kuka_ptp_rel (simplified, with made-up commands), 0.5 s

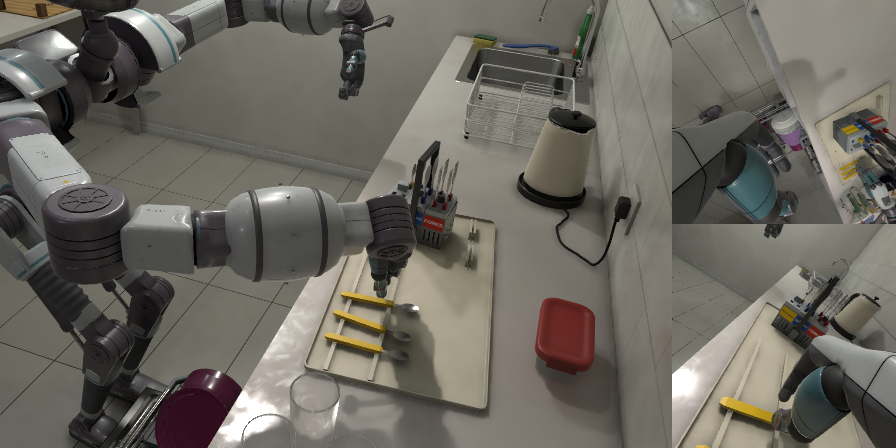R joints 123 38 -94 72 125 -65 -60, 853 -138 958, 0 4 -100, 7 100 4, 4, tips 21 41 153, 24 76 155, 8 54 93. L joints 87 93 -48 105 143 -77 109, 588 413 1139, 16 -99 0, -1 0 100, 29, tips 22 -34 153, 30 -82 155, 6 -83 154. Torso joints 378. Base. Camera 1009 -1040 1699, -23 80 -56, 94 32 7

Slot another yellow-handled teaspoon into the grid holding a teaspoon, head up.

R: PTP_REL {A1 -2.59, A2 -0.13, A3 0.79, A4 -0.71, A5 -0.77, A6 0.30, A7 -2.31}
R: GRIP(3.8)
L: GRIP(28.7)
